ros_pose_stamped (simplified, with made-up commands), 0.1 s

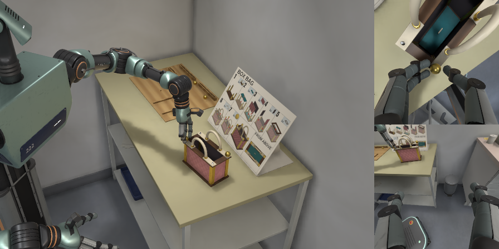R 411 -152 216, 50 71 -50, 82 -58 0, 126, tips 0 -75 146, 12 74 147, -12 74 147. L 432 442 141, 15 -9 -98, 13 -99 11, 25, tips 0 21 145, 12 -21 146, -12 -21 146. Base. Camera 935 -774 1251, -30 73 -62, 92 39 1
right_pose: {position: {x: 0.4112, y: -0.1518, z: 0.2164}, orientation: {x: -0.770, y: -0.396, z: -0.443, w: 0.231}}
right_gripper: {position: 0.1261}
right_thumb: {thumb_x: 0.0000, thumb_y: -0.0749, thumb_z: 0.1456}
right_index: {index_x: 0.0115, index_y: 0.0737, index_z: 0.1467}
right_middle: {middle_x: -0.0115, middle_y: 0.0737, middle_z: 0.1467}
left_pose: {position: {x: 0.4323, y: 0.4421, z: 0.1411}, orientation: {x: 0.994, y: 0.070, z: 0.073, w: 0.050}}
left_gripper: {position: 0.0248}
left_thumb: {thumb_x: 0.0000, thumb_y: 0.0213, thumb_z: 0.1453}
left_index: {index_x: 0.0115, index_y: -0.0205, index_z: 0.1465}
left_middle: {middle_x: -0.0115, middle_y: -0.0206, middle_z: 0.1462}
base: {forward: 0.0000, left: 0.0000, turn_left: 0.000}

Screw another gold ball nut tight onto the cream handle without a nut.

right_pose: {position: {x: 0.4113, y: -0.1518, z: 0.2164}, orientation: {x: -0.770, y: -0.397, z: -0.443, w: 0.230}}
right_index: {index_x: 0.0115, index_y: 0.0736, index_z: 0.1468}
right_middle: {middle_x: -0.0115, middle_y: 0.0736, middle_z: 0.1468}
left_pose: {position: {x: 0.4333, y: 0.4421, z: 0.1388}, orientation: {x: 0.947, y: 0.314, z: 0.049, w: 0.053}}
left_gripper: {position: 0.0231}
left_thumb: {thumb_x: 0.0000, thumb_y: 0.0190, thumb_z: 0.1454}
left_index: {index_x: 0.0115, index_y: -0.0181, index_z: 0.1464}
left_middle: {middle_x: -0.0115, middle_y: -0.0186, middle_z: 0.1462}
base: {forward: 0.0000, left: 0.0001, turn_left: 0.000}
